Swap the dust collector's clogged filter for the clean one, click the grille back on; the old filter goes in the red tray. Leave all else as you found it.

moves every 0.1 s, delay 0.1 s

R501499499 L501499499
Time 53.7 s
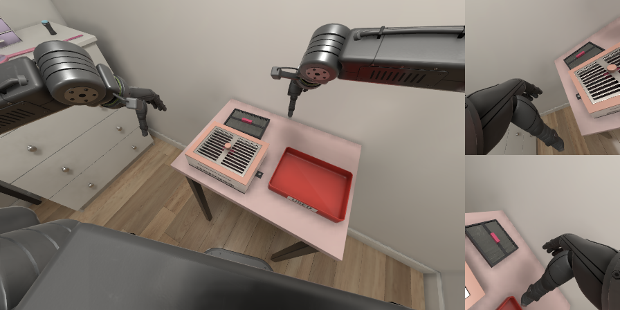C555 R542579354500600500522500598081t513490603i518589604m503590605r489590602l476588586e595522283 L446579336500600500478500402081t513510603i518411604m503410605r489410602l476412586e377546273

B500505497
B500516491
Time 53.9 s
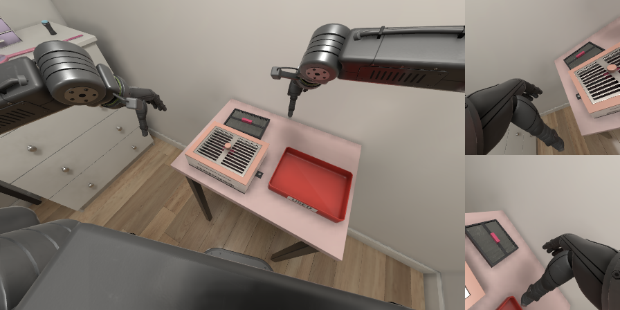C555 R542579354500600500522500598081t513490603i518589604m503590605r489590602l476588586e595522283 L446578336500600500478500402081t513510603i518411604m503410605r489410602l476412586e376546273

B500531482
B500543475
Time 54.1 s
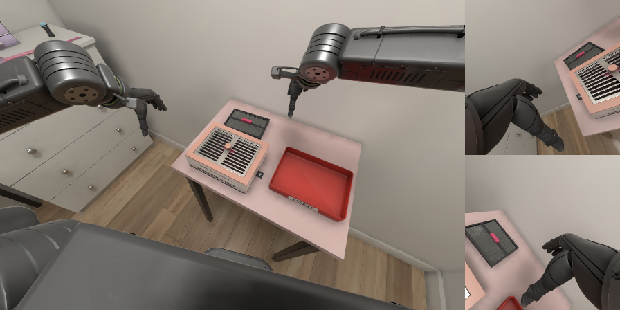C555 R541579354499600500522500598081t513490603i518589604m503590605r489590602l476588586e593522283 L445578336499600500478500402081t513510603i518411604m503410605r489410602l476412586e374546274

B501551471
B501551471
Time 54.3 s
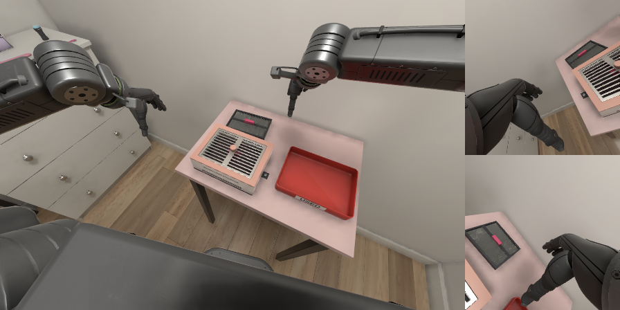C555 R542579354500600500522500598081t513490603i518589604m503590605r489590602l476588586e595522283 L446578336500600500479500402081t513510603i518411604m503410605r489410602l476412586e376546274

B501544474
B500532481
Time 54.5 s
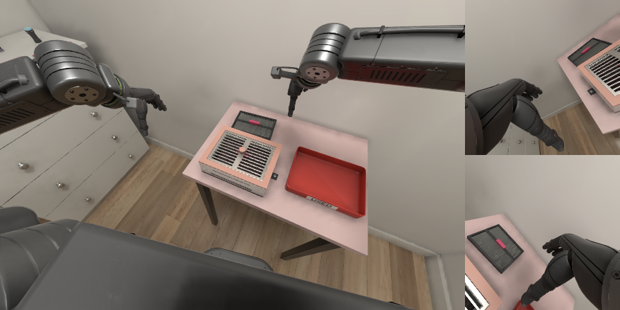C555 R542579354501600500522500598081t513490603i518589604m503590605r489590602l476588586e597522283 L446579336501600500478500402081t513510603i518411604m503410605r489410602l476412586e378546273

B500517490
hold
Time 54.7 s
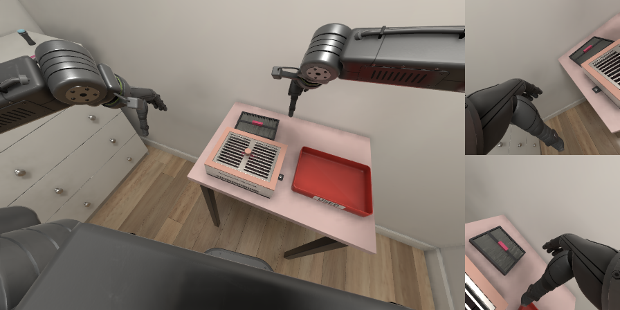C555 R543579354500600500522500598081t513490603i518589604m503590605r489590602l476588586e597522282 L447579335500600500478500402081t513510603i518411604m503410605r489410602l476412586e378546274

hold
R501500498
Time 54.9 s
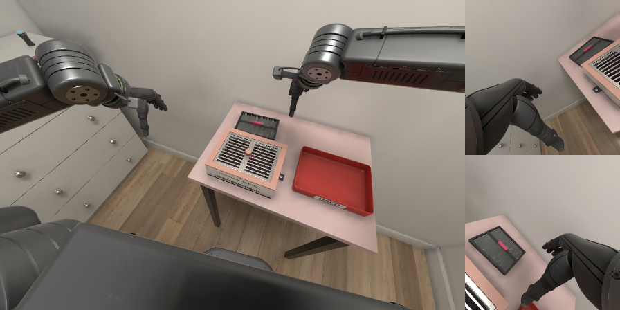C555 R543579354500600500522500598081t513490603i518589604m503590605r489590602l476588586e596522282 L446578335500600500478500402081t513510603i518411604m503410605r489410602l476412586e377546274

hold
hold
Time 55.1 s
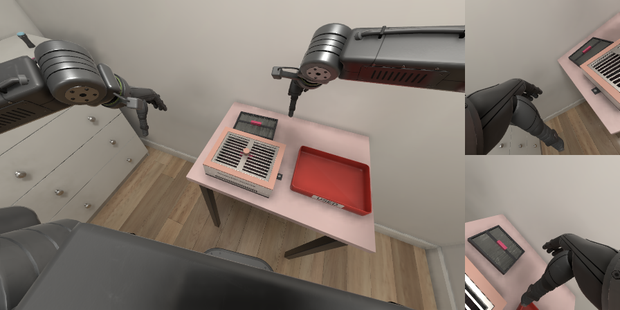C555 R542579354500600500522500598081t513490603i518589604m503590605r489590602l476588586e595522283 L446579336500600500478500402081t513510603i518411604m503410605r489410602l476412586e376546273

hold
hold
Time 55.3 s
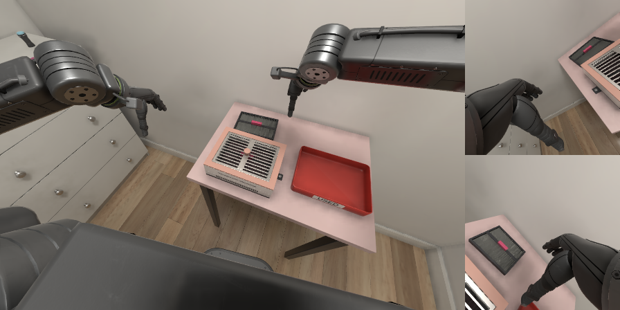C555 R542579354500600500522500598081t513490603i518589604m503590605r489590602l476588586e595522283 L446579336500600500478500402081t513510603i518411604m503410605r489410602l476412586e377546273

hold
hold
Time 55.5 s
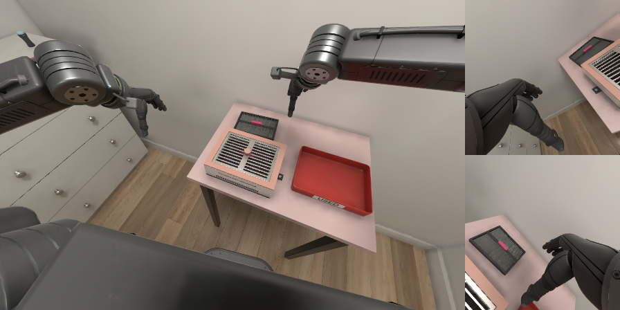C555 R542579354500600500522500598081t513490603i518589604m503590605r489590602l476588586e595522283 L446579336500600500478500402081t513510603i518411604m503410605r489410602l476412586e376546274

Lr500503501
Li501500500m501500500r500520500l501510505
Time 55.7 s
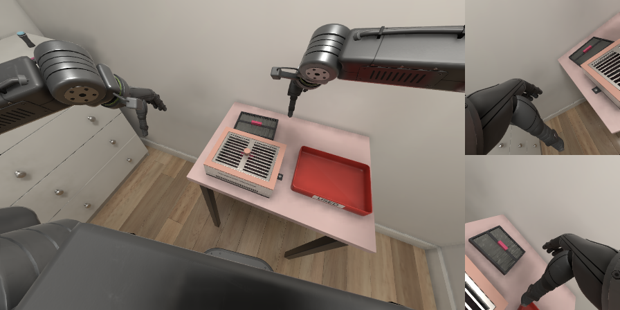C555 R542579354500600500522500598081t513490603i518589604m503590605r489590602l476588586e595522283 L446579336500600500478500402081t513510603i518411604m503410605r489412603l476412586e377546273

Li502500500r501549484l504536503
Lm502500500r502551462l506553484
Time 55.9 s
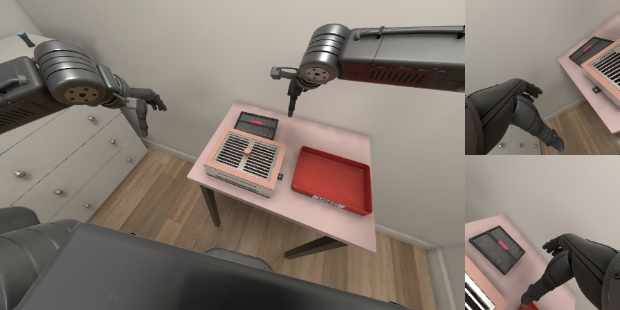C555 R542579354500600500522500598081t513490603i518589604m503590605r489590602l476588586e595522283 L446579336500600500478500402081t513510603i519411604m504410605r490433602l478424591e377546273

Lr502535457l505544462
Lr501511471l502520464
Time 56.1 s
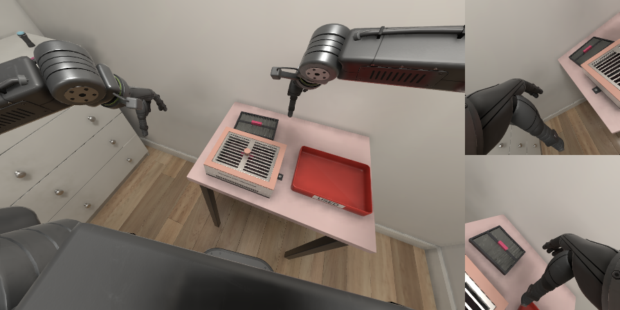C555 R542579354500600500522500598081t513490603i518589604m503590605r489590602l476588586e595522283 L446579336500600500478500402081t513510603i520411604m505410605r491467565l482468564e377546273

Ll500502479
Lr500500497l500499492
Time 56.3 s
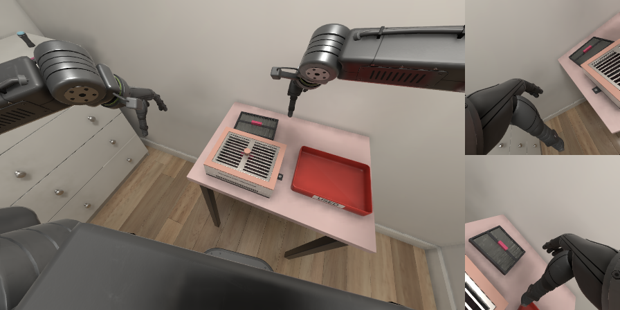C555 R542579354500600500522500598081t513490603i518589604m503590605r489590602l476588586e595522283 L446579336500600500478500402081t513511603i520411604m505410605r491467560l482468554e377546273

Lr500499496
Rr500497501
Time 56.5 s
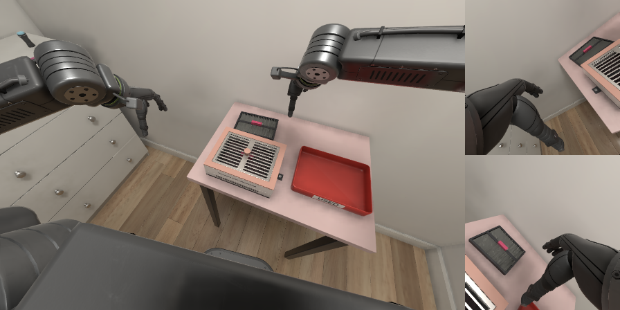C555 R542579354500600500522500598081t513490603i518589604m503590605r489590602l476588586e595522283 L446579336500600500478500402081t513511603i520411604m505410605r491467558l482467551e377546273

Ri501500500m501500500r500480499l501490505 Lr500500498
Ri502500500r501451484l504464503 Lr500500499
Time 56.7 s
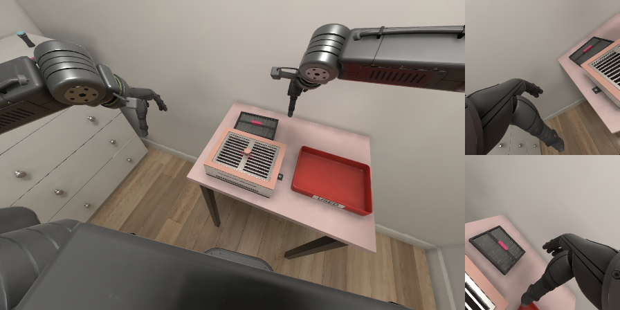C555 R542579354500600500522500598081t513490603i518589604m503590605r489584603l476586587e595522283 L446579336500600500478500402081t513511603i520411604m505410605r491466556l482467550e377546273

Rm502500500r502449462l506447484
Rr502466457l505456462
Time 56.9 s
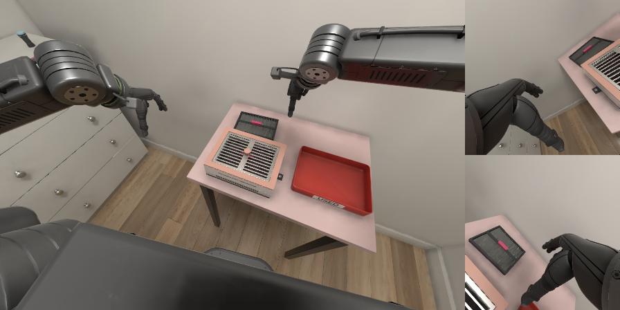C555 R542579354500600500522500598081t513490603i519589604m504590605r490544588l480553589e595522283 L446579336500600500478500402081t513511603i520411604m505410605r491466556l482467550e377546273

Rr501489471l502480462
hold
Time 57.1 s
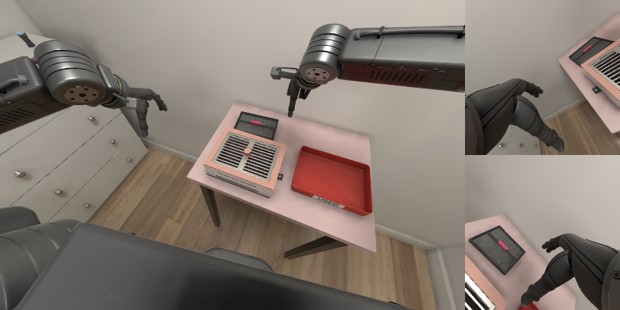C555 R542579354500600500522500598081t513490603i520589604m505590605r491533561l482532558e595522283 L446579336500600500478500402081t513511603i520411604m505410605r491466556l482467550e377546273

Rr500500498l500501493
Rr500500498 L503500499t500496501i500507501m500504500
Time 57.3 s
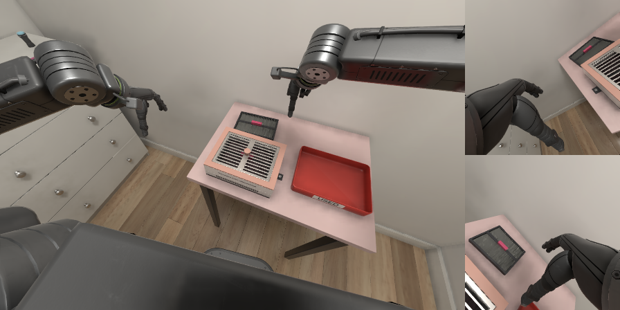C555 R542579354500600500522500598081t513489603i520589604m505590605r491533559l482533552e595522283 L446579336500600500478500402081t513511603i520411604m505410605r491466556l482467550e377546273

Rl501500498 L509502498500502500500t500491501i500512501m500509500
L518506497500504500500t500489501i500514501m500512500
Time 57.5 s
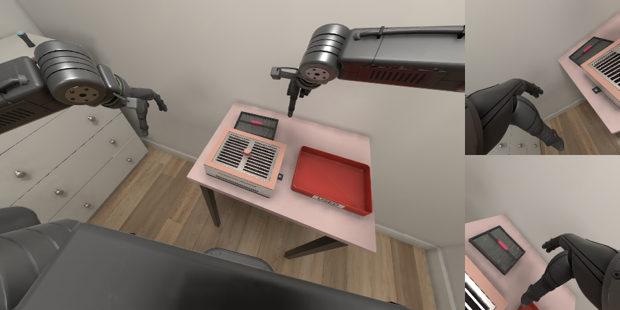C555 R542579354500600500522500598081t513489603i520589604m505590605r491533558l482533551e595522283 L447579336500600500478500402078t513507604i520418605m505414605r491466556l482467550e377546274

Rr500500498 L532511496500508500500t500487500i500512500m500512500
L545516495500511500500t500488500i500511500m500512500
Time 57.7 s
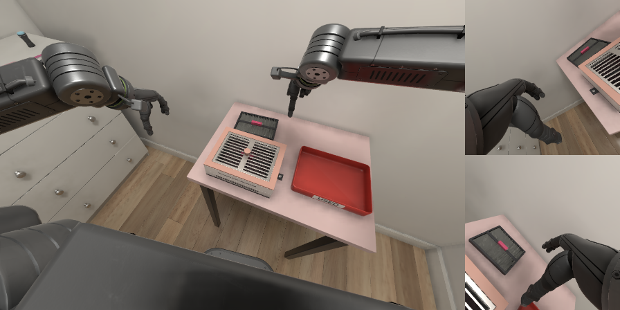C555 R542579354500600500522500598081t513489603i520589604m505590605r491533557l482533550e595522283 L452581335500600500473500404059t513497605i520427606m505424605r491466556l482467550e378544277

L556520495500514500500t500488500i500511500m500512500
L561522494500515500500t500493500i500505500m500511500
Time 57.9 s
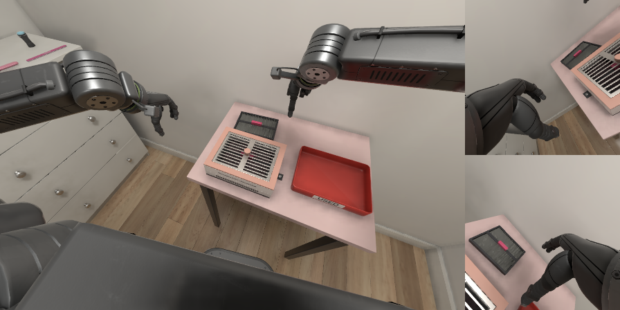C555 R542579354500600500522500598081t513489603i520589604m505590605r491533556l482533550e595522283 L459583335500600500468500405049t513492604i520432606m505429605r491466556l482467550e381542283

Rr500501499 L563522494500516500500t500495500i500504500m500505500e536485551
L563523493500516499500t500496500m500503500e542486550
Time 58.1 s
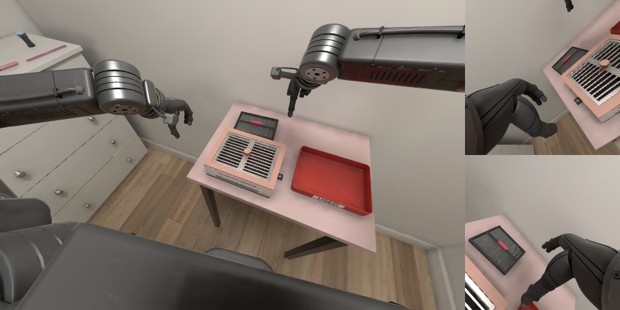C555 R542579354500600500522500598081t513489603i520589604m505590605r491533556l482533550e595522283 L469587334499600500460499408041t513489604i520435606m505435605r491466556l482467550e386539292

L564523493501516499500t500499500
L564523493501516499500t500491499i500506499m500506499r500500498l500500499
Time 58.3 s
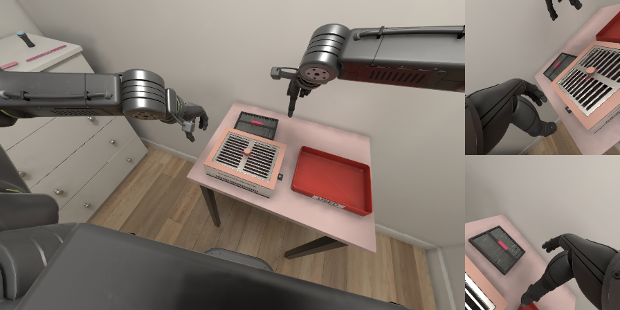C555 R542579354500600500522500598081t513489603i520589604m505590605r491534556l482533550e595522283 L481592333499600500450499413038t513487605i520436606m505436605r491466556l482467550e393537300

L564523494501516499500t500498500i501500500m500501500r500500499l501500500
L563523494500516499500i500499500
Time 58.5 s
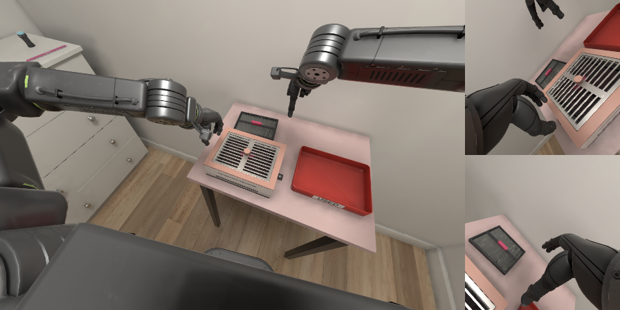C555 R542579354500600500522500598081t513489603i520589604m505590605r491534556l482533550e595522283 L489595333499600500444500417031t513483604i520439605m505439605r491466555l482467550e401537307

L560523494500515499500r500500501e555506535
L554523494500513499500i500499500e551507529
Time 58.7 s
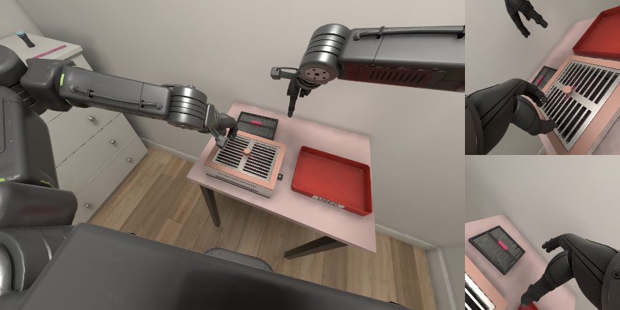C555 R542579354500600500522500598081t513489603i520589604m505590605r491534556l482533550e595522283 L499599332499600500437499422035t513484604i520437605m505437605r491466555l483467550e410538313

L541521495501510499500t500501500
L526520497
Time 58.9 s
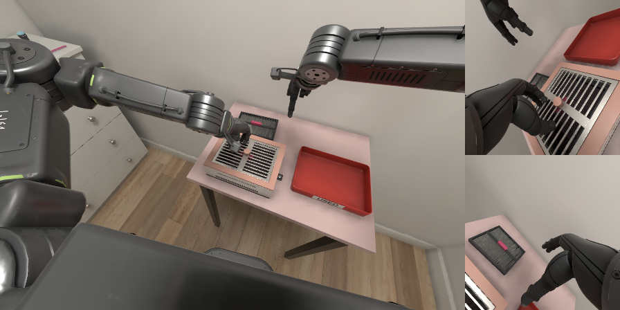C555 R542579354500600500522500598081t513489603i520589604m505590605r491534556l482533550e595522283 L507603331499600500432499426035t513484604i520436605m505437605r491466556l483467550e417539317

L513518498
L505516499500502500500
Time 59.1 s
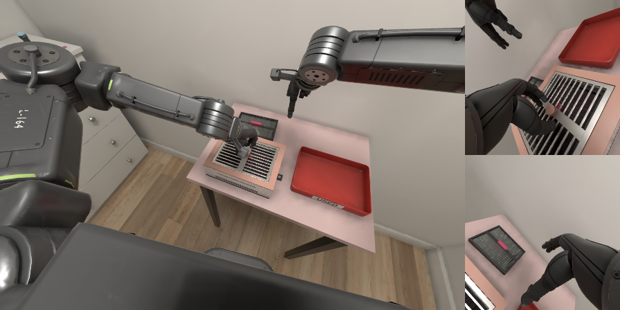C555 R542580354500600500522500598081t513489603i520589604m505590605r491534556l482533550e595522283 L510607331500600500431500428036t513485604i520436605m505437605r491466556l483467550e420541319

L501513499500501500500
L500509499
